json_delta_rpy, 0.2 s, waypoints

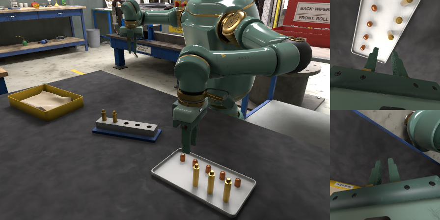R 420 -238 194, 1 0 -100, -94 35 -1, 16. L 454 561 122, 1 1 -100, 73 68 1, 32. Base. Camera 694 1054 486, -30 -85 -44, -94 33 0

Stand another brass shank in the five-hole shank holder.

{"right": {"position": {"x": 0.2, "y": 0.1, "z": -0.3}}, "left": {"position": {"x": -10.2, "y": 23.9, "z": -26.6}, "rotation": {"roll": 0.6, "pitch": 0.3, "yaw": -0.5}}}
